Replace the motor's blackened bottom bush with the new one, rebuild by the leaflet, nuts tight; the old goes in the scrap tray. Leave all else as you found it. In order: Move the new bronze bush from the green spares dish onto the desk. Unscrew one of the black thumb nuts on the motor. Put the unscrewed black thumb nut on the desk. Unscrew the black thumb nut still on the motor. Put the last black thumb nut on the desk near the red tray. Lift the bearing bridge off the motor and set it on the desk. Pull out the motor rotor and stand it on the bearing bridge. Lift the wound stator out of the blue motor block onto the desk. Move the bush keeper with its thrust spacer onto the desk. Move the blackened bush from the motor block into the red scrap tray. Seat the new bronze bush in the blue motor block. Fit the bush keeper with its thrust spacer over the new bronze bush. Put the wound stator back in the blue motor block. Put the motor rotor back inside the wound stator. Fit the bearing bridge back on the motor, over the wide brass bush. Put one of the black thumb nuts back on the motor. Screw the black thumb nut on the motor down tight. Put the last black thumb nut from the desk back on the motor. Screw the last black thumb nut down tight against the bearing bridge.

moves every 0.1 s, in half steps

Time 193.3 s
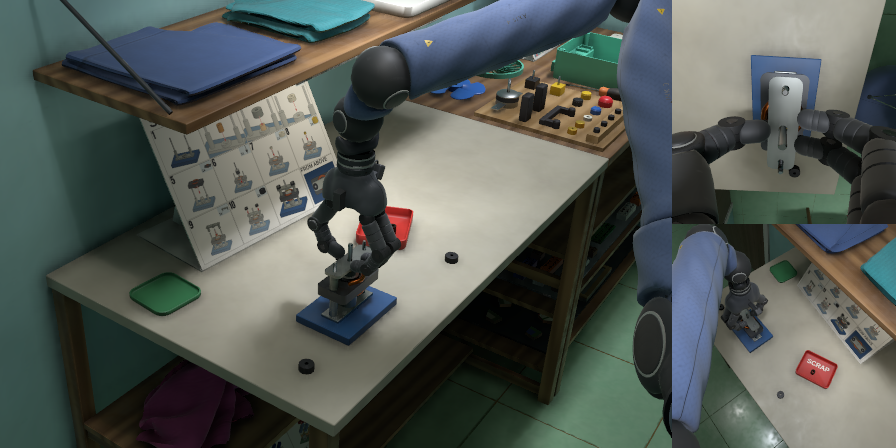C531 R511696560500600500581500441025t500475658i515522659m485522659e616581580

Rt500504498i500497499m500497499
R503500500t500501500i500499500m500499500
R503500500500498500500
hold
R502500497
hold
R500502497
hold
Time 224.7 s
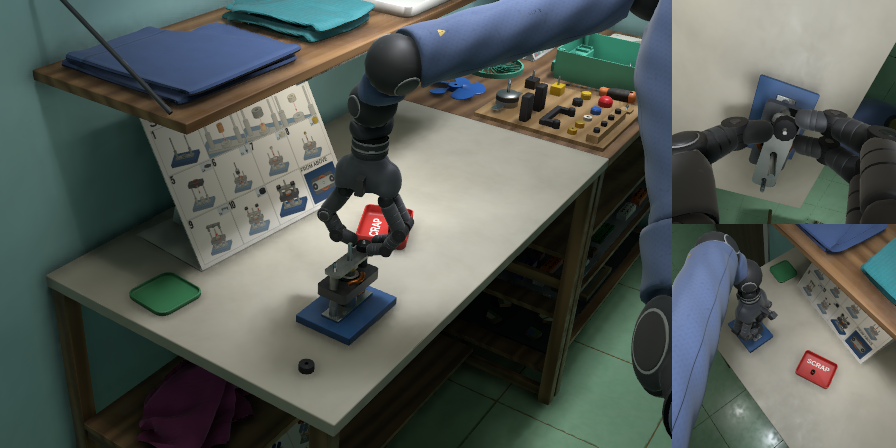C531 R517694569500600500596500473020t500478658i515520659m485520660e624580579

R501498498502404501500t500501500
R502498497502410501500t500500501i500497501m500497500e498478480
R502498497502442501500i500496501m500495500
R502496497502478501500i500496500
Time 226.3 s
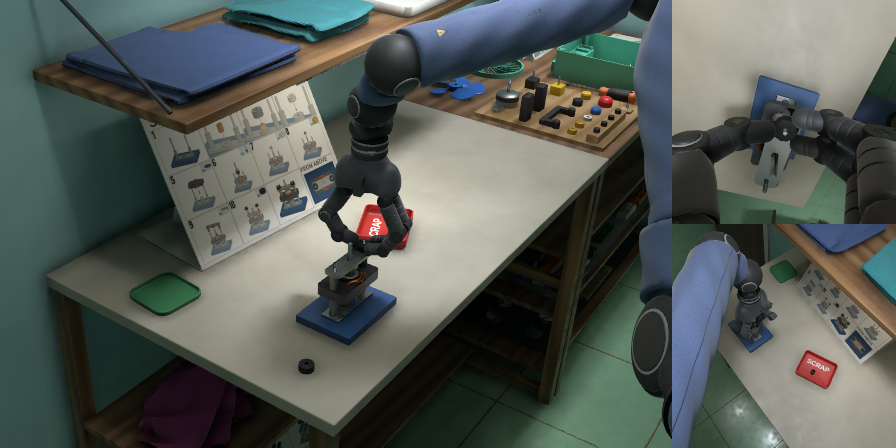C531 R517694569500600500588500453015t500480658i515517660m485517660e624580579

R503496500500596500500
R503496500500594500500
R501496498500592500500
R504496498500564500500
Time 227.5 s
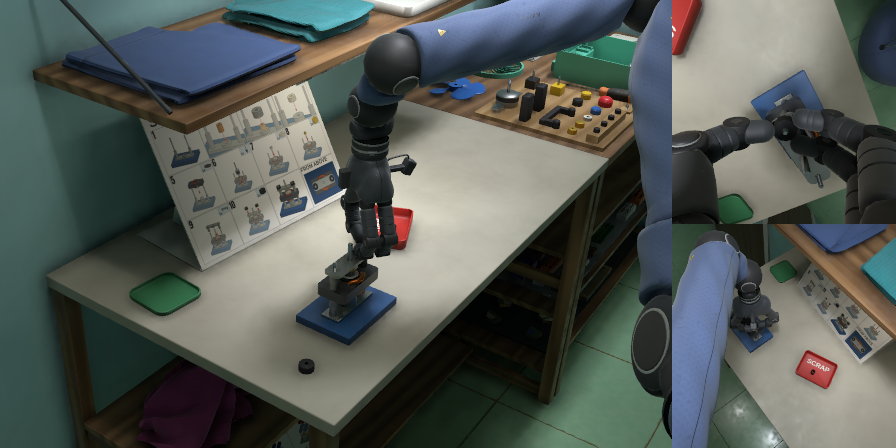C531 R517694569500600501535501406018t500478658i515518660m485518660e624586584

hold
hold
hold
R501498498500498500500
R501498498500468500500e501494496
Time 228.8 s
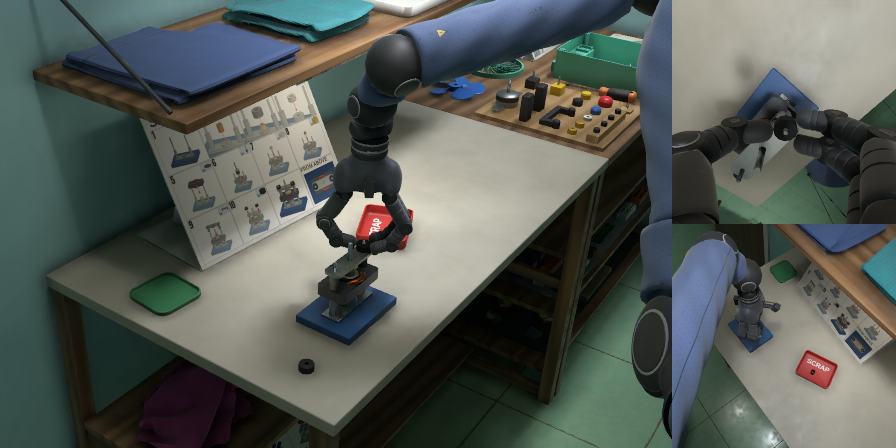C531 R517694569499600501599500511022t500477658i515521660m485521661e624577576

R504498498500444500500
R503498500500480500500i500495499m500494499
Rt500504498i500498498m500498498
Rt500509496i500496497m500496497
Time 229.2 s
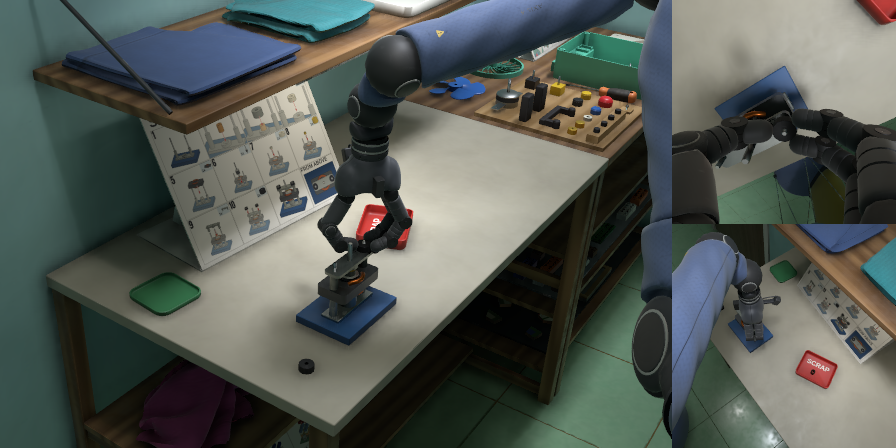C531 R517694569500600500593500536016t500479658i515517659m485517660e624575575

Rt500511495i500495497m500494496
hold
R502496497500508500500t500511495i500492497m500491496
R501496498500542500500t500512494i500491496m500490495
R501496498499578502500t500514493i500489495m500488494
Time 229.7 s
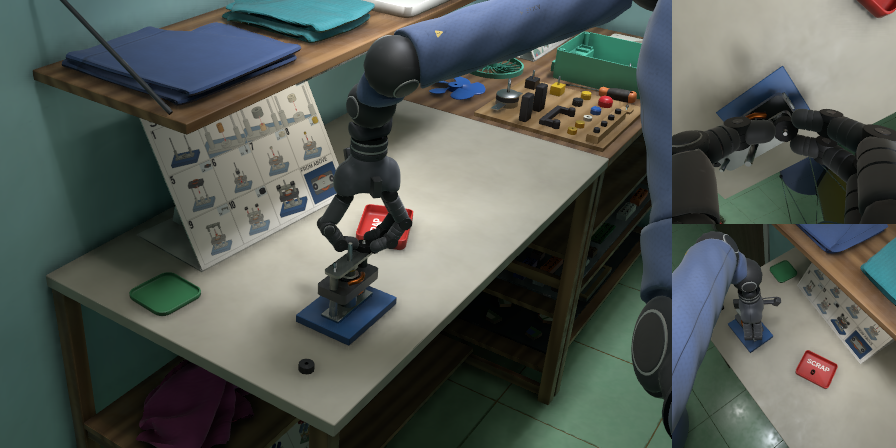C531 R517694569500600500597500523015t500480658i515517660m485518660e623576575

R503496500499596502500
R503496500499600502500m500487493
R501496498500600500500
R502496497500596500500
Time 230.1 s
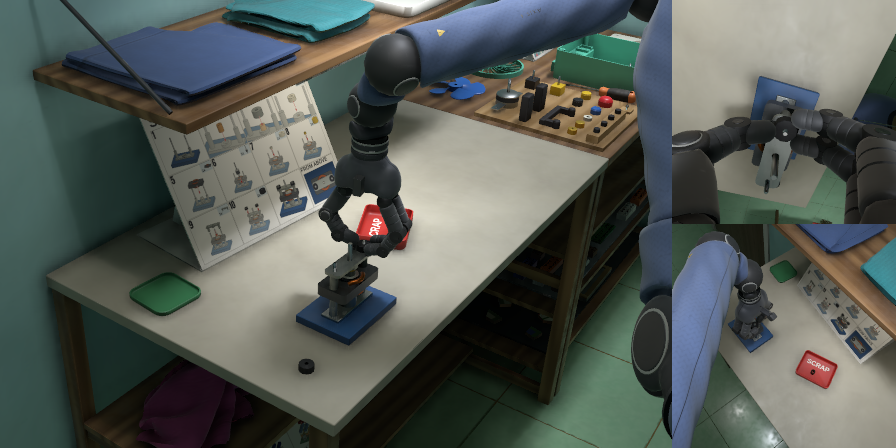C531 R517694569500600500588500452014t500480658i515517660m485518660e624581580

R502496497500594500500
R503496500499596502500
R501496498499578502500e502520514
R501496498500540500500
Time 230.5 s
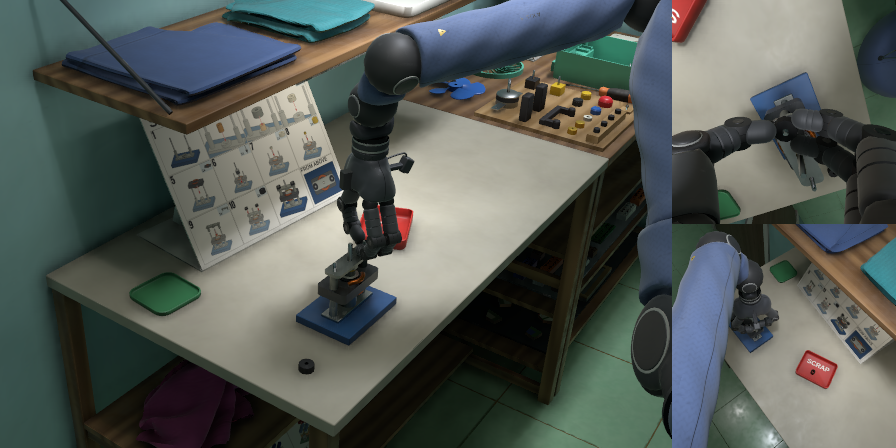C531 R517694569500600500539500408014t500480658i515517660m485518661e625586584

hold
Rt500512494i500490495m500488493
hold
Rt500507496i500494497m500493496
Rt500501500i500499500m500499500
Rt500499500i500501500m500501500
Rt500497500i500503500m500503500
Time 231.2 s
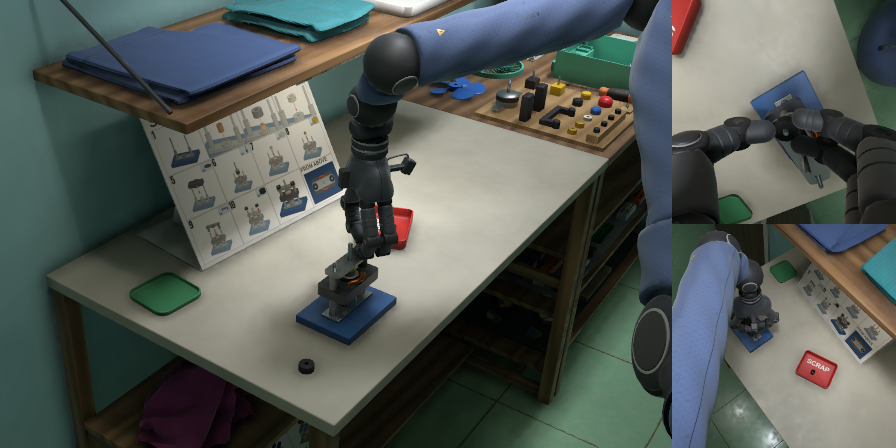C531 R517694569500600500535500406016t500479658i515517660m485518661e624586583

hold
hold
hold
hold
R502498497500482500500i500501500m500501500
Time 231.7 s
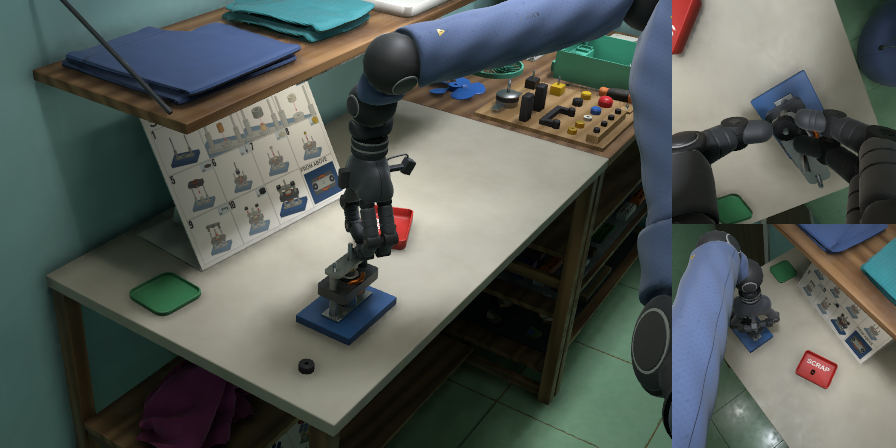C531 R517694569500600500535500406021t500477658i515520660m485521661e624586583

R502496497502444501500
R501496498502416501500i500501500
R501496498500406500500
R501498498500404500500
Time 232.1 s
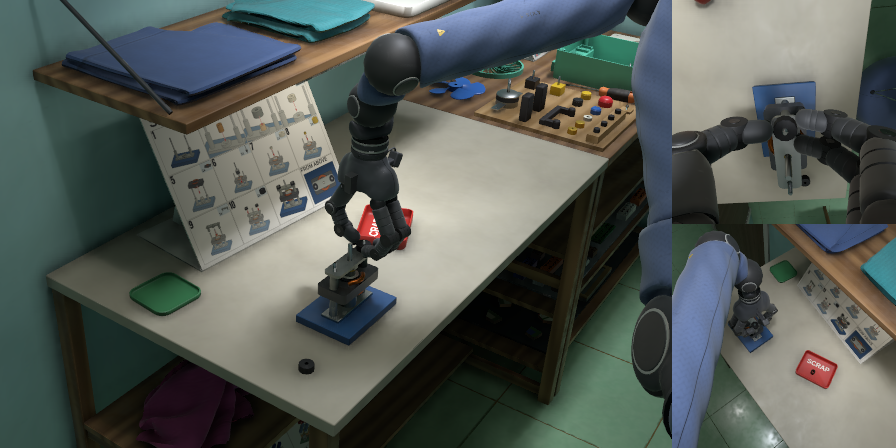C531 R517694569500600500578500438022t500477658i515521660m485522661e624582581

R501496498502404501500t500500501
R502496497502402501500
R501496496502400501500
R502498497500404500500t500503500i500497500m500496499
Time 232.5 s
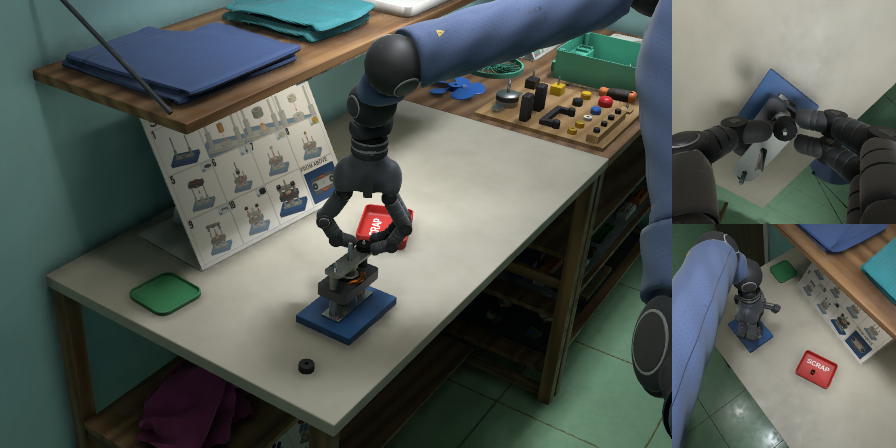C531 R517694569500600500600500507022t500477659i515521660m485522661e624577577

R502498497500434500500t500505500i500495500m500494499
Rt500501500i500495500
Rt500502498i500499499m500499499
Rt500507496i500495497m500495497
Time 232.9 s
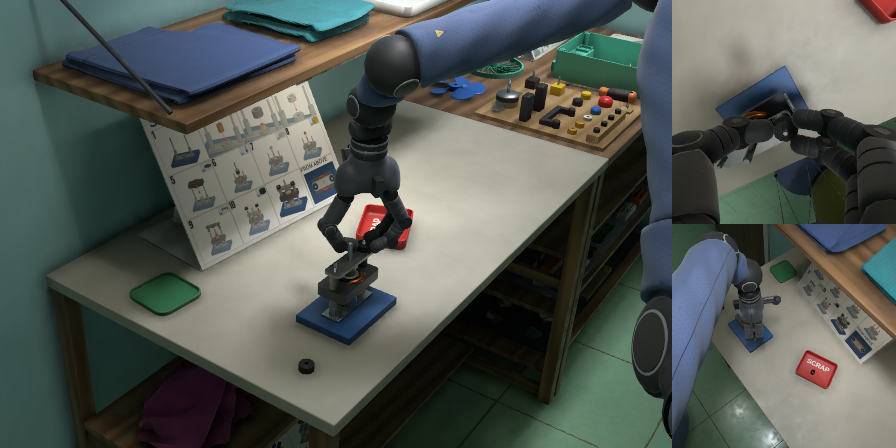C531 R517694569500600500594500535017t500478659i515517660m485518660e624576575

Rt500513493i500492495m500491495
Rt500514492i500491494m500490494
Rt500515492i500489494m500488494
R504496498502532501500
R504496498499574502500t500514493i500489495e503518515
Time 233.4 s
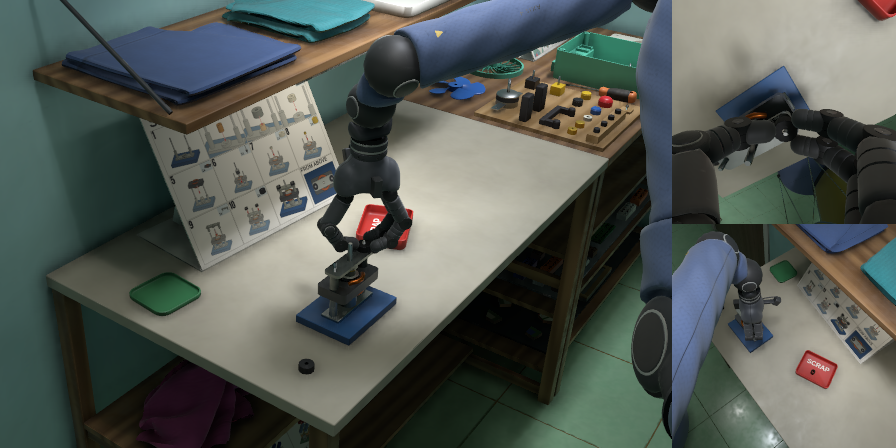C531 R517694569500600500596500526015t500480658i515517659m485518660e624576576

R504496498499596502500
R504496498500600500500
R502496497500600500500
R502496497499598502500
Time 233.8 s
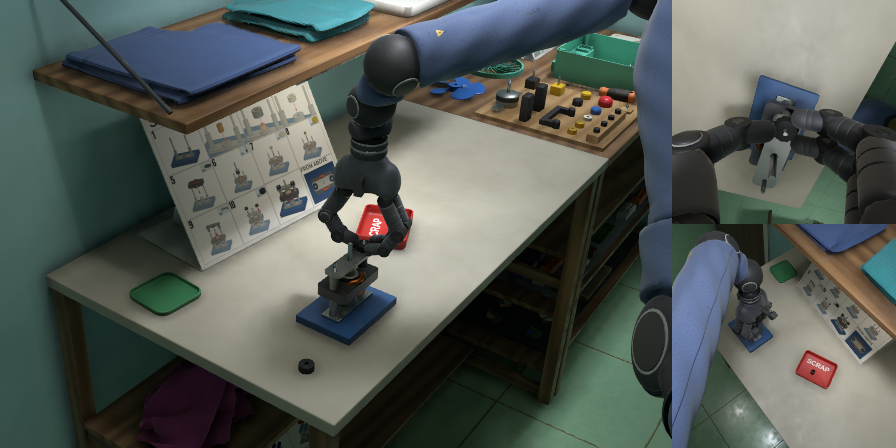C531 R517694569500600500590500456014t500480658i515516660m485518660e624580579

R502496497499598502500
R502496497500598500500
R502496497500586500500
R502496497502550501500
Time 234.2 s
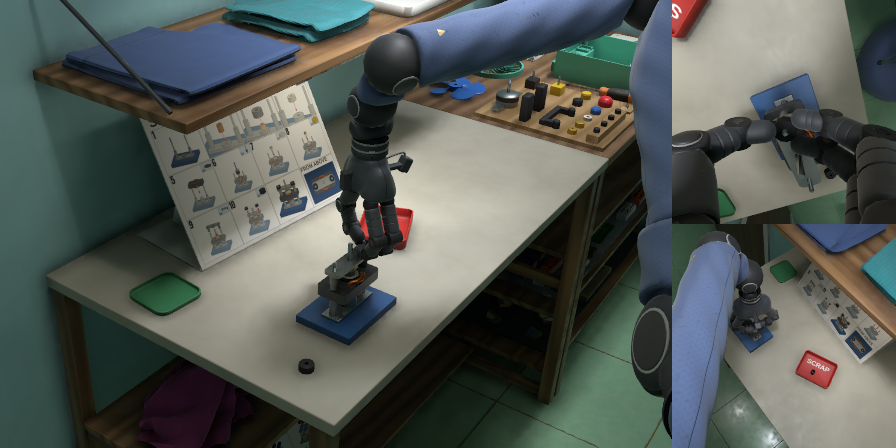C531 R517694569500600500542500409014t500480658i515516660m485518660e624586584

hold
hold
R501496498500500500500
hold
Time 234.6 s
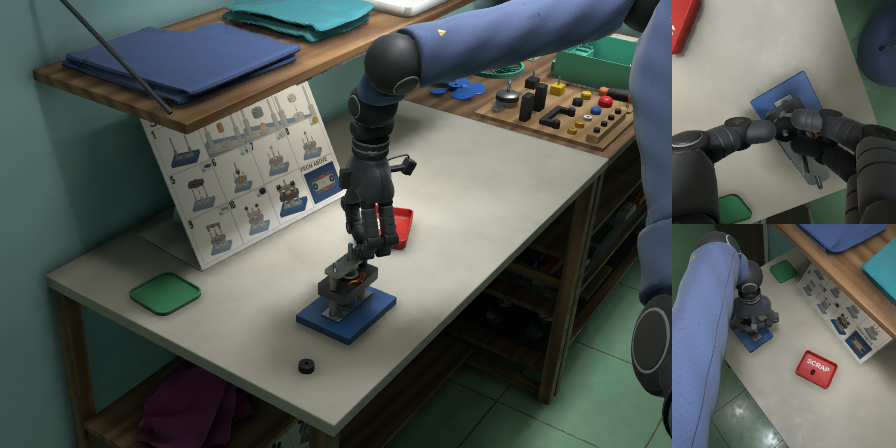C531 R517694569500600500536500407014t500480658i515516660m485518660e624586584

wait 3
Rt500507497i500494497m500493497
Rt500499500i500499500m500499500
Rt500498500i500501500m500501500
Rt500497500i500503500m500503500
hold
hold
Ri500501500
Ri500502500
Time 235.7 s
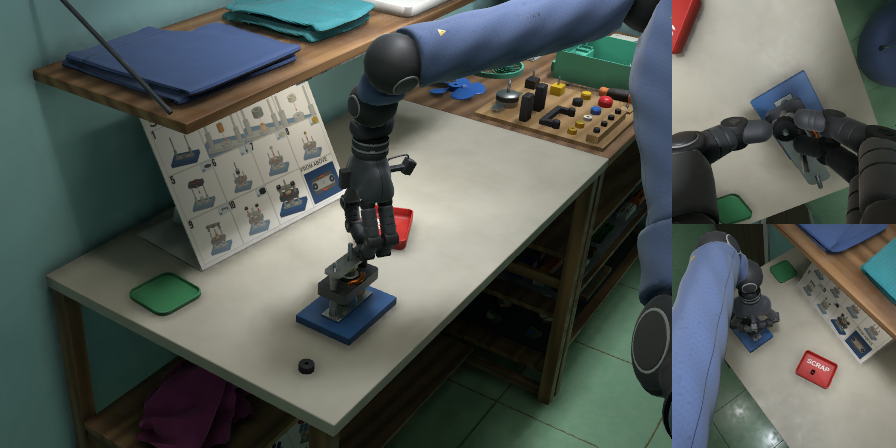C531 R517694569500600500535500406021t500477658i515519660m485521661e624586584

R502498497500480500500
R501496496502442501500t500501500
R500496497502414501500
R500496497502402501500
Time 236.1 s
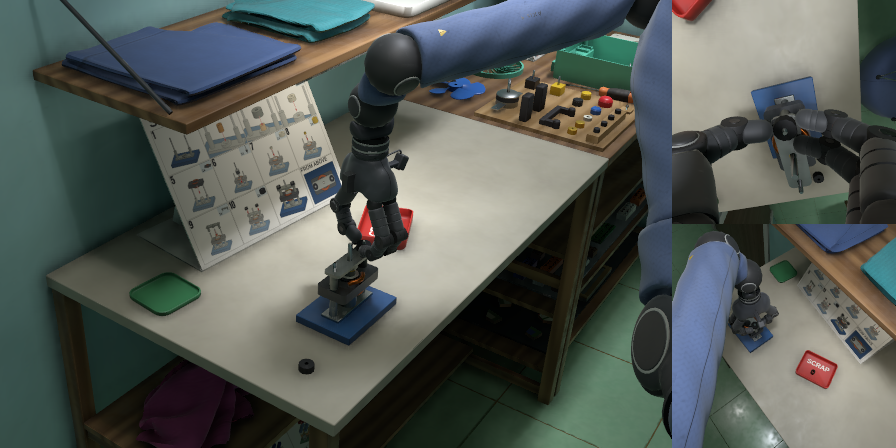C531 R517694569500600500567501426021t500477658i515521660m485521661e624584582

R501498498500402500500
R502496497500400500500
R502496497502400501500
R502496497502402501500
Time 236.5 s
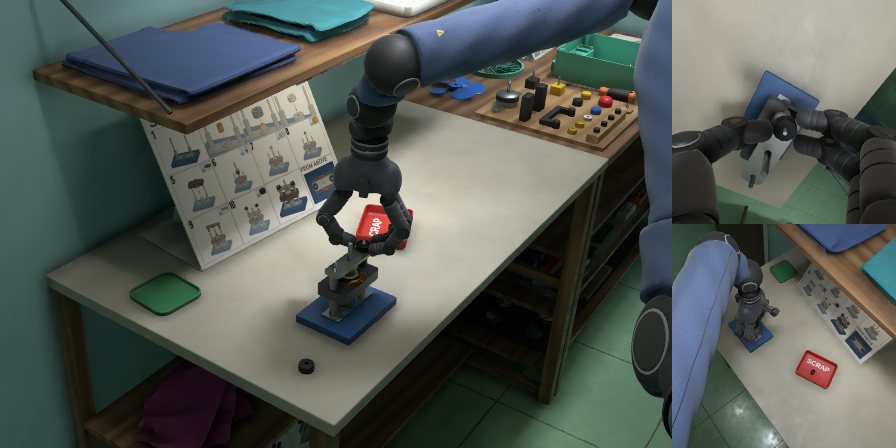C531 R517694569500600500600500492021t500477658i515521660m485521661e624579578

R502496497502408501500i500496500m500495500e498476480
R502496497500442500500i500495500m500494500
R502496497500480500500i500495500
Rt500504498i500498498m500498498
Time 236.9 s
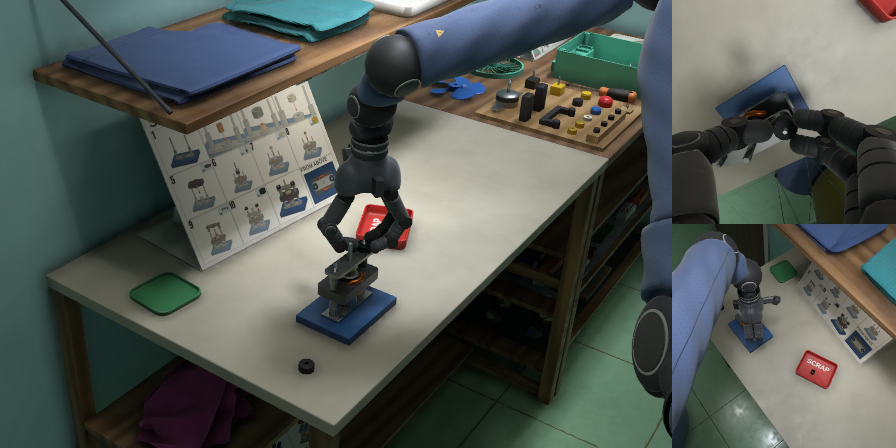C531 R517694569500600500594500535018t500477659i515518661m485517661e624575575

Rt500510496i500495496m500495496
Rt500515493i500491494m500491494
R501496498t500510495i500492496m500493496
R503496500500504500500i500491496m500492496
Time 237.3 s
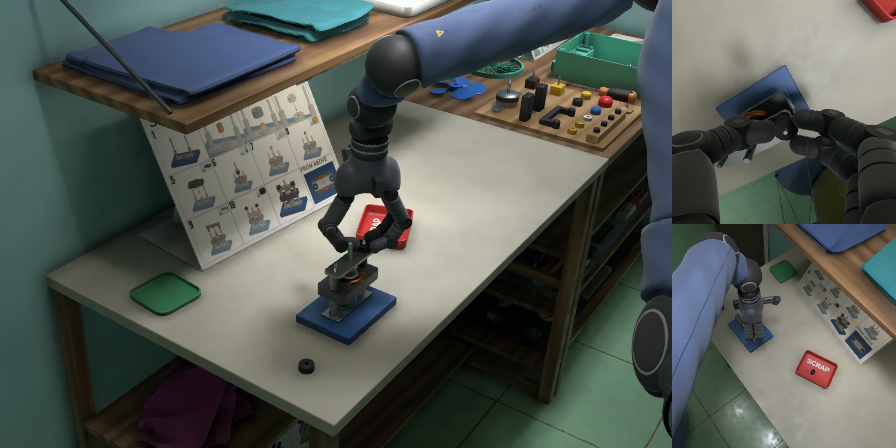C531 R517694569500600500594500535015t500480658i515518660m485517660e624575575

R503496500500528500500t500509496
R503496500500556500500t500510496i500490496m500491496
R501496498500568500500i500491496
R503496500500570500500
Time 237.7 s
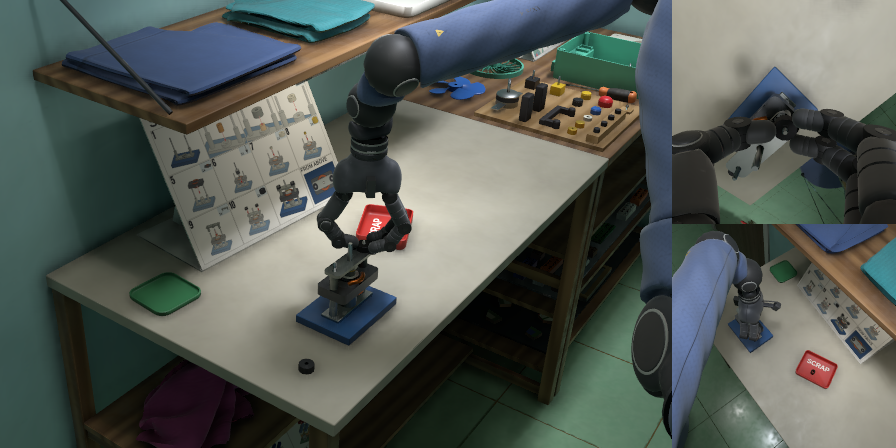C531 R517694569500600500600500502015t500480658i515517660m485517660e624578577

R503498500499570502500t500510495i500491495m500491495
R503498500499570502500t500511494i500490494m500490494
R503498500500570500500t500513493i500489494m500489494
R502498497500568500500m500488494
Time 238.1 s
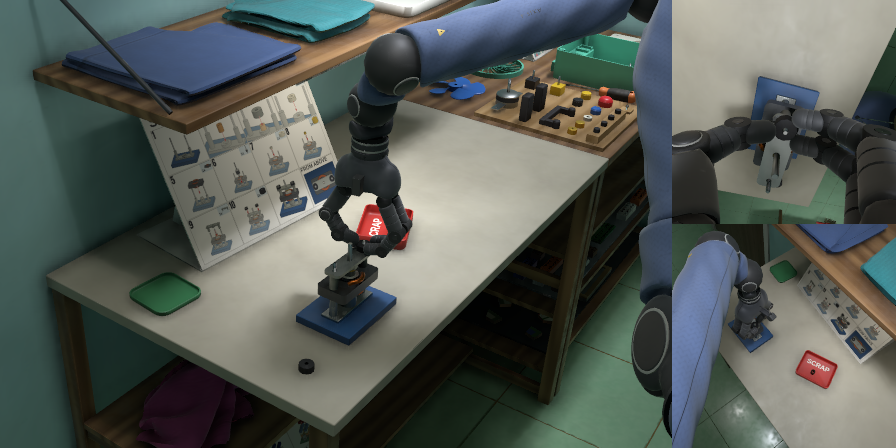C531 R517694569500600500588500452014t500480658i515517660m485517660e624582580

R501496498500498500500
hold
hold
hold
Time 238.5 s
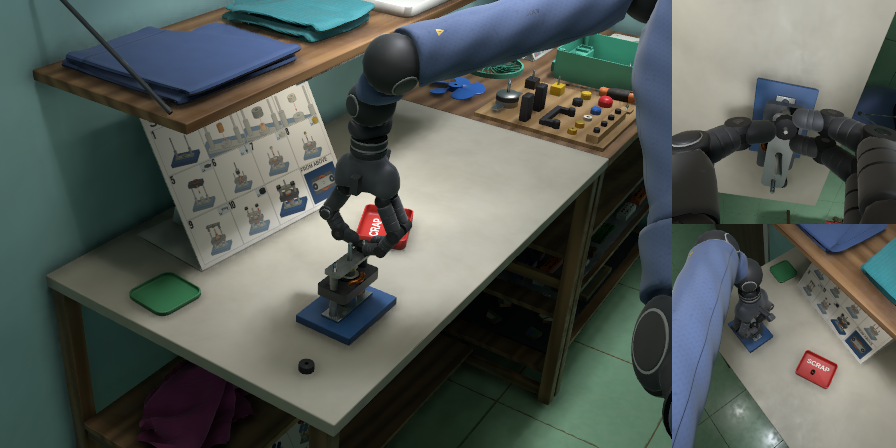C531 R517694569500600500588500453014t500481658i515518661m485517661e624582580

hold
R503498500500510500500
R503498500500520500500
R503498500502516501500
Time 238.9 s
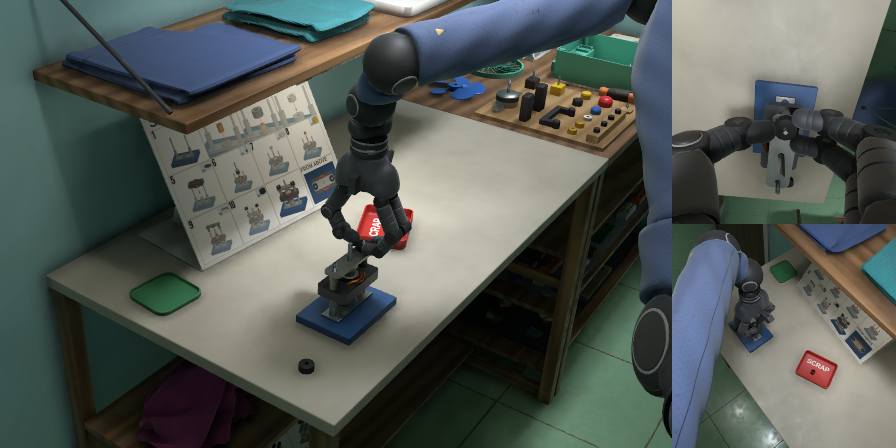C531 R517694569500600500583500445014t500481658i515517660m485518661e624582581

hold
R502498497
hold
Rt500509496i500492495m500491495
Rt500503499i500497499m500497499
Rt500499500i500501500m500501500
Rt500498500i500502500m500502500
Rt500497500i500504500m500504500
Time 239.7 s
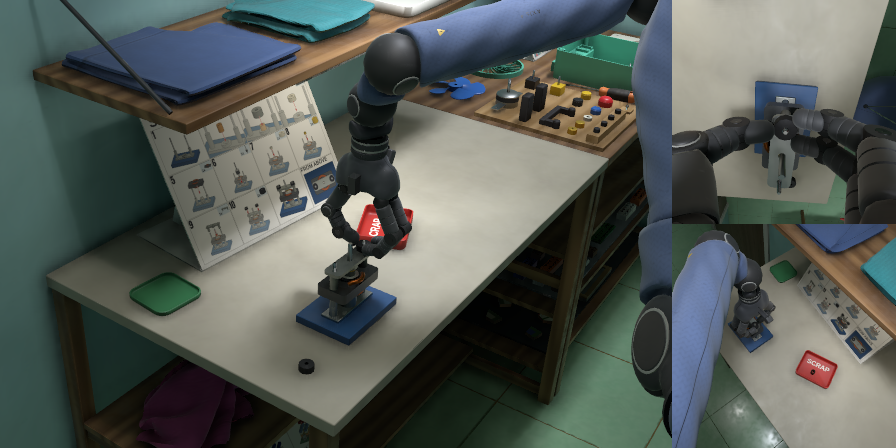C531 R517694569500600500583500444018t500478658i515518660m485519661e624582581

Rt500496500i500505500m500504500
hold
Ri500502500m500502500
Rt500500501i500501500m500502500
Rm500501499
hold
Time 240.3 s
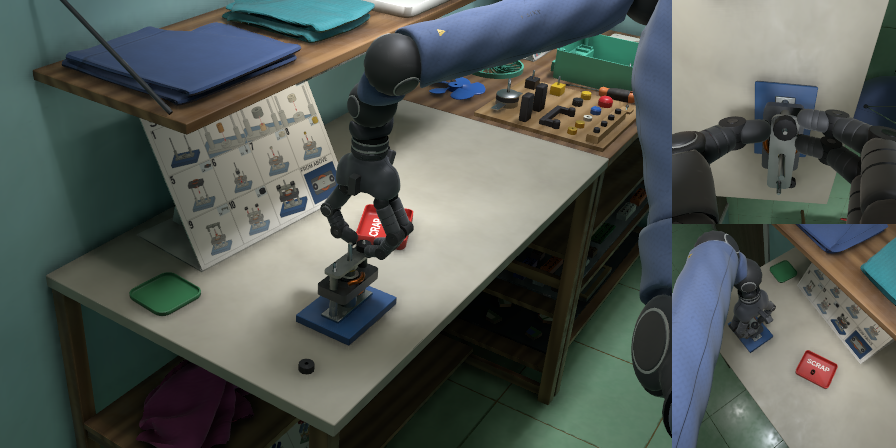C531 R517694569500600501583500444025t500475659i515523661m485523660e624582581

hold
R501498498t500506500i500494500m500495500
hold
Rm500495500
R502498497498502499500t500499499i500499499m500499500
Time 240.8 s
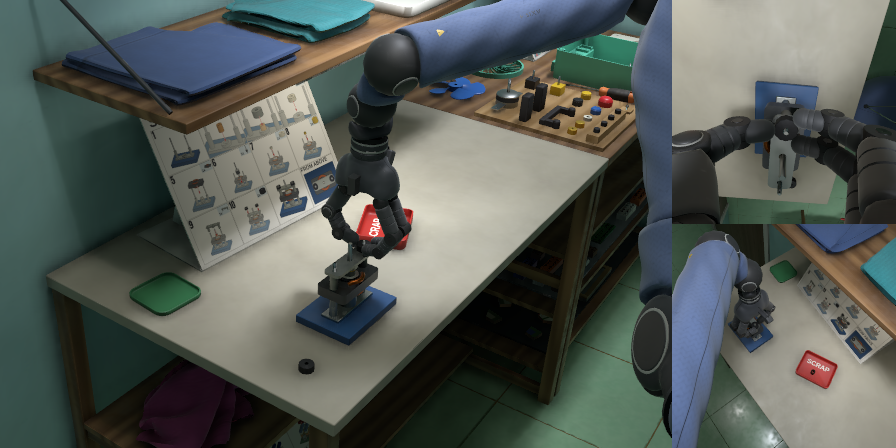C531 R517694569500600500583500444017t500479659i515518661m485518660e624582581

R502498497498508499500t500504497i500495497m500497498
R502498497500512500500t500510494i500491495m500492496
R501496498502516501500t500515492i500488494m500489494
R501496498500516500500t500512494i500490495m500491496
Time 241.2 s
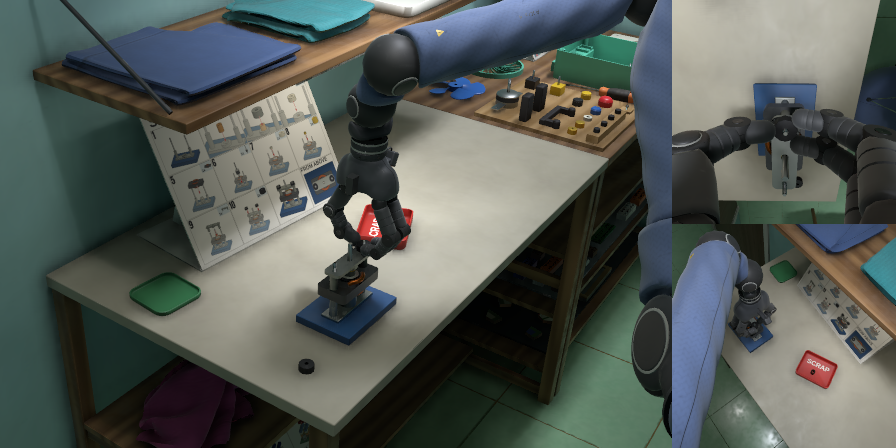C531 R517694569500600500577500436015t500480658i515517660m485518659e624583582

R502496497500510500500t500512493i500489494m500490495
Rt500512493
hold
hold
R502496497502506501500
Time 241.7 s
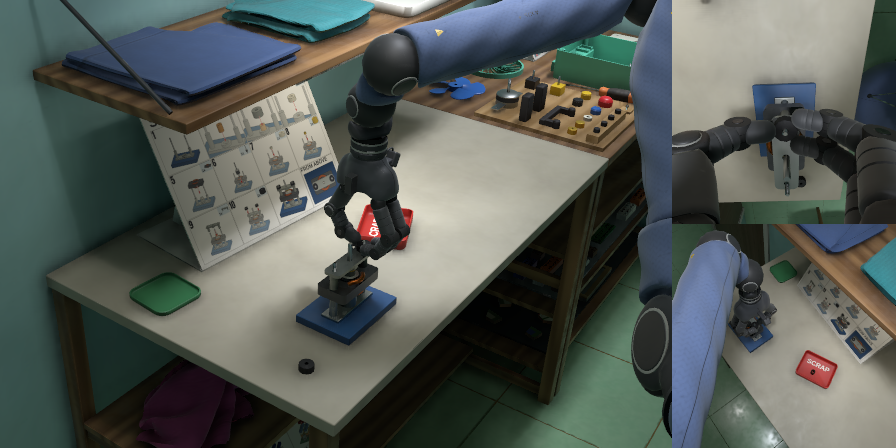C531 R517694569501600500575499434015t500480658i515517660m485518659e624583582

R502496497502512501500
R502496497499514502500
R502496497499514502500
R501496496502510501500
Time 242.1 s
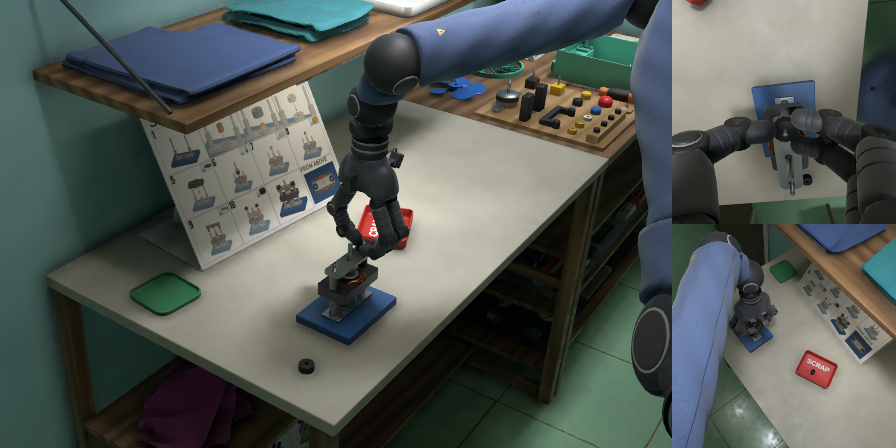C531 R517694569500600499569499428014t500480657i515516660m485518660e625585583

Rt500512494m500488494
hold
hold
R501496498500500500500
hold
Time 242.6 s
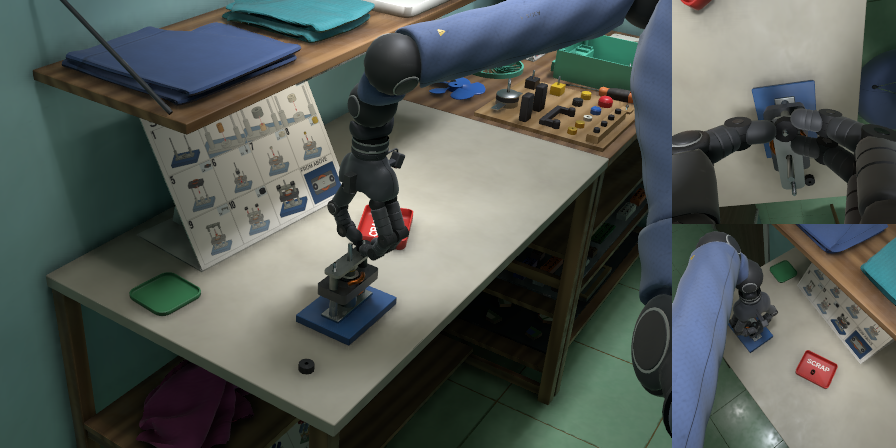C531 R517694569500600500568500427014t500481657i515516660m485518660e624584583

hold
hold
R501496498500500500500
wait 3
Rt500508496i500493496m500491495
Rt500502499i500498499m500497499
Rt500499500i500501500m500501500
Rt500498500i500502500m500502500
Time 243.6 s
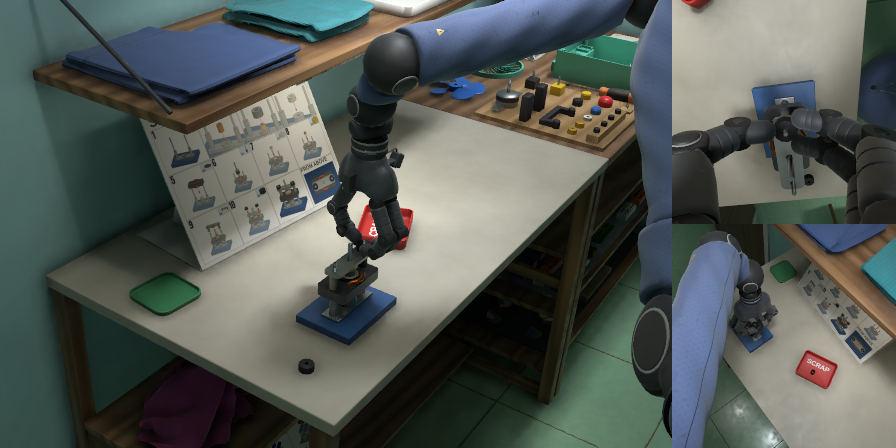C531 R517694569500600499569499427016t500480658i515517660m485519660e624584583

Rt500496500i500504500m500504500
hold
Ri500503500m500502500
Ri500503500
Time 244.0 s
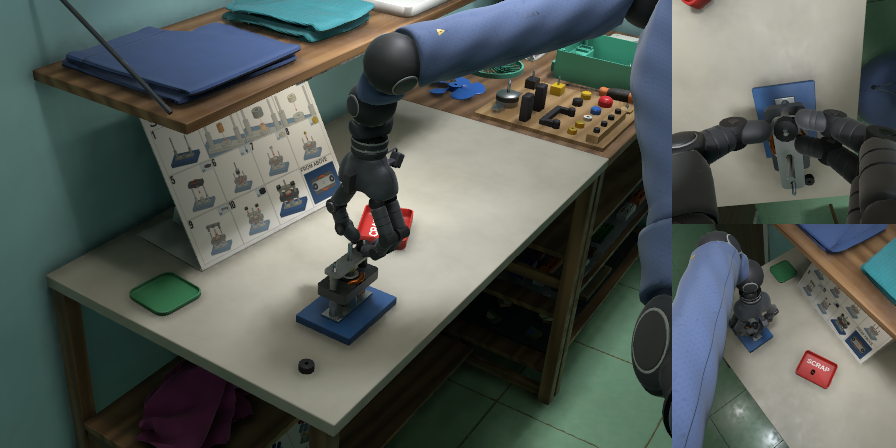C531 R517694569500600500569500427023t500476657i515521660m485523660e624584583

Rt500500501
hold
hold
R502480497500502500500t500497500i500504499m500504500e502478484
R501460493e504464472
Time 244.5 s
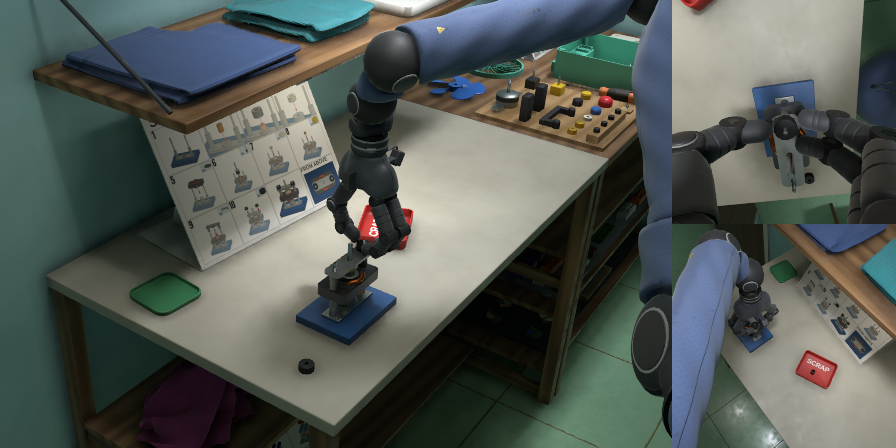C531 R517692569500600500568499427027t500475658i515524660m485524660e624582581

R497442478502498501500t500497500i500503500m500503500
R494444459502496501500
R486462431500492500500
R476484408500490500500
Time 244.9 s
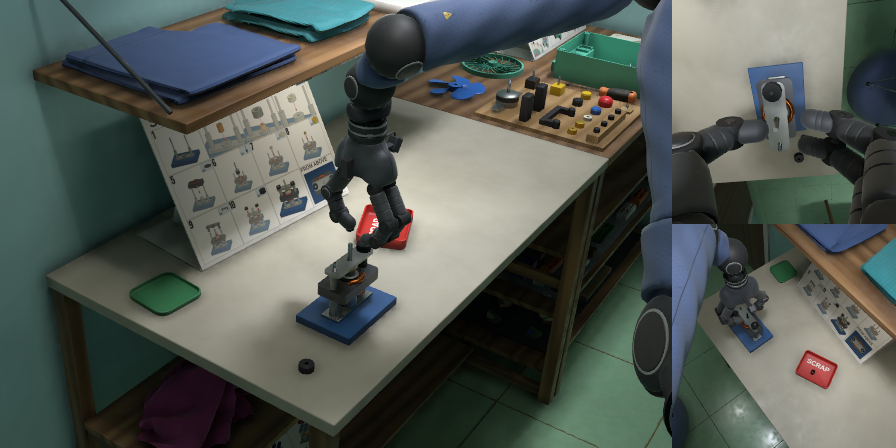C531 R514683558500600501571500430031t500473658i515526660m485526660e623575575

R466506400500488500500
R462522399498488499500
R457536406497490500500
R451546413497490500500
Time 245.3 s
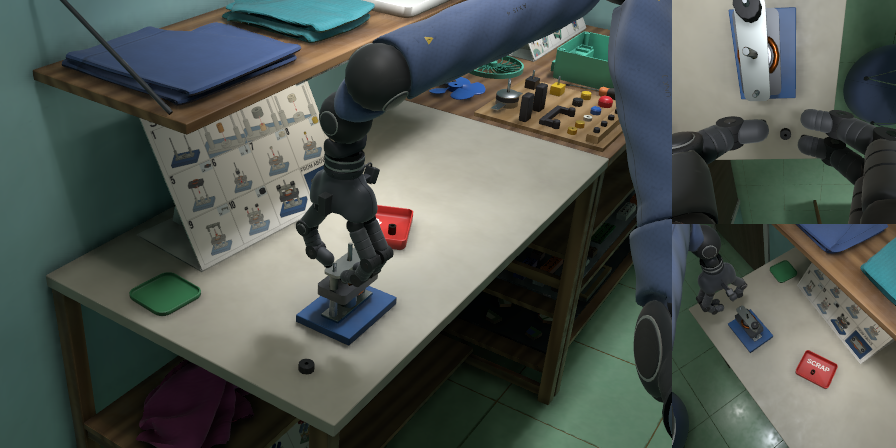C531 R505689538501600501576500435031t500473658i515526660m485526660e608572572

R451558423498490503500
R453568430498490503500
R461574446498492503500
R468574463
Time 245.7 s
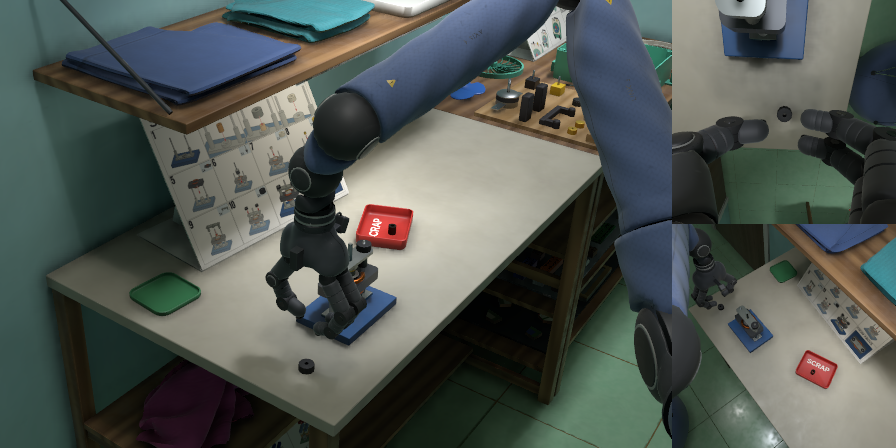C531 R495704525500600501580500441031t500473658i515526660m485526660e589574569

R483562479499498502500
R495544491
R501520496
hold
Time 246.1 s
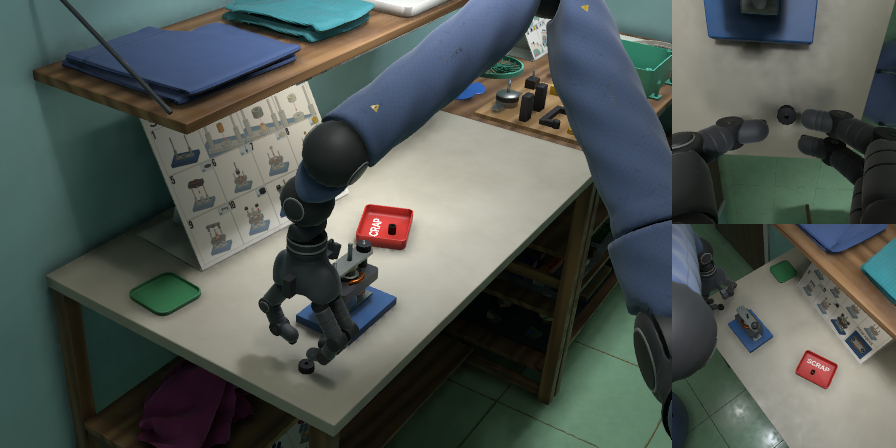C531 R493712523500600501581500441031t500473658i515526660m485526660e581577570

R501498498499500502500
R501498498
R501500498
R501508498
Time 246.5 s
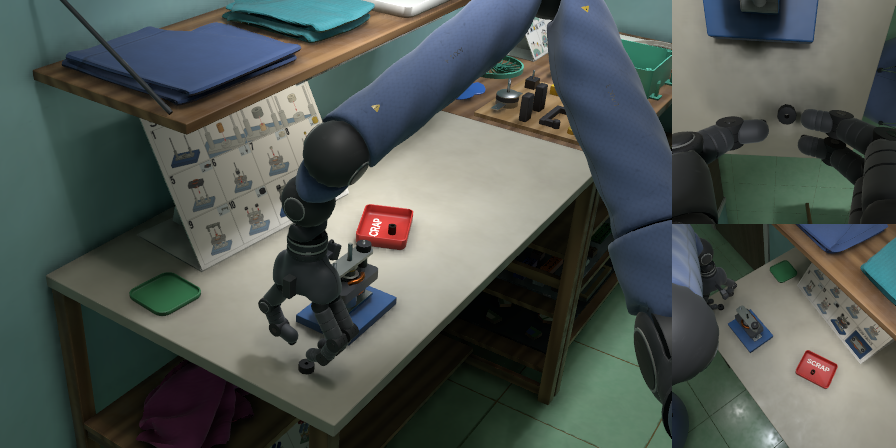C531 R493713523500600500581500441031t500473658i515526660m485526660e581578570

R501518498
R503530500
R503536500
R501532498499498502500
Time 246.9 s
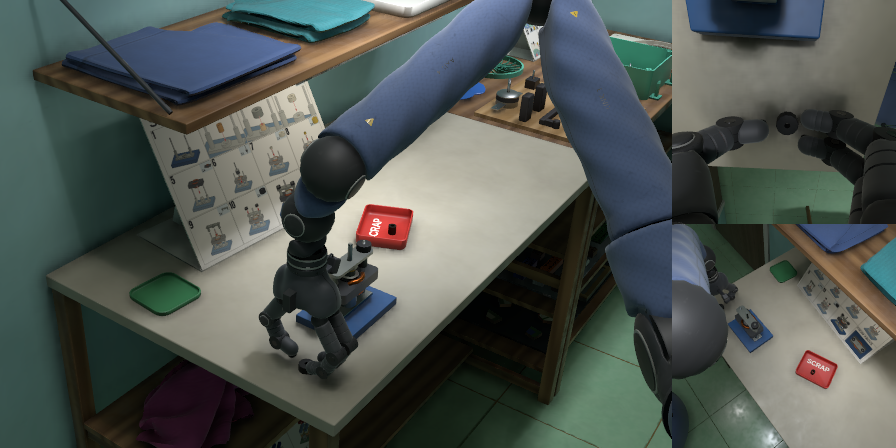C531 R493720523500600500581500441031t500473658i515526660m485526660e578580572

R502522497
R502510497500500500500
hold
hold
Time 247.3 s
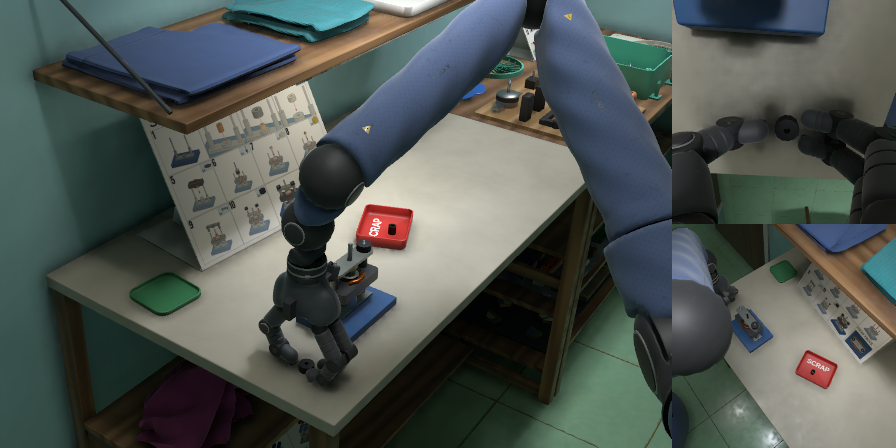C531 R493722523500600500581500442031t500473658i515526660m485526660e576582572

Rt500506500i500496500m500496500
Ri500495500m500495500
Ri500495500m500495500
Rt500503500i500495500m500495500
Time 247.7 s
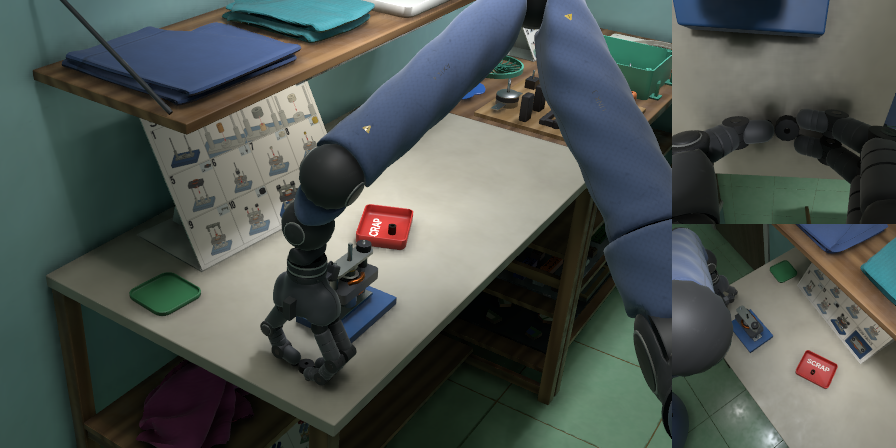C531 R493722523500600500581500442020t500478658i515521660m485521660e576582572

Ri500495500m500495500
Rt500502500
Rt500499499i500499499m500500499
Rt500501498i500498498m500499498
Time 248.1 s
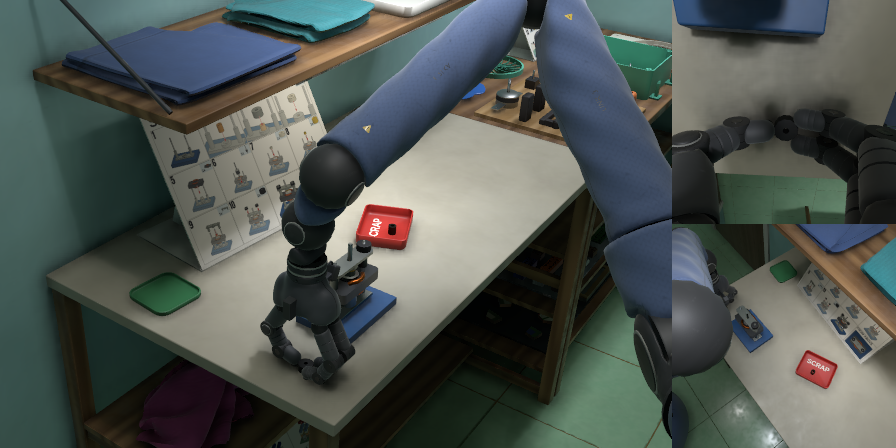C531 R493722523500600500581500442018t500478658i515519660m485519660e576582572

Rt500504497i500496497m500497498
Rm500496498
Rt500506498i500495498m500495499
hold
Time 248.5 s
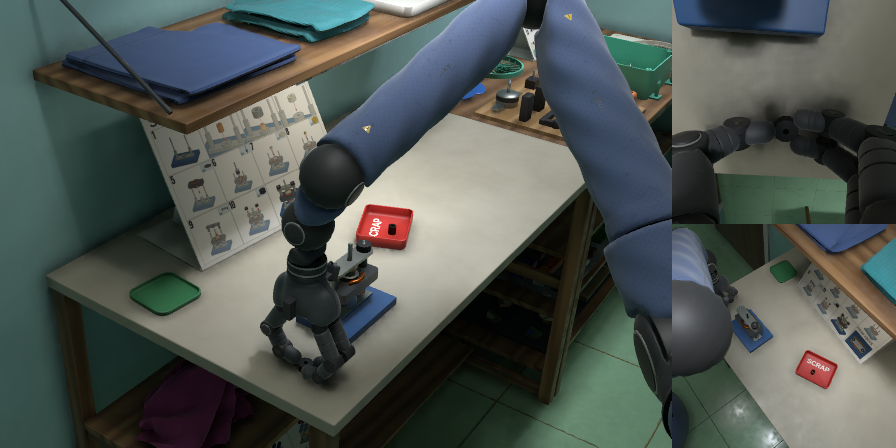C531 R493722523500600500581500442015t500480657i515518660m485518659e576582572

Rt500504499m500496499
Rt500503500i500496499
hold
R501494498t500503499
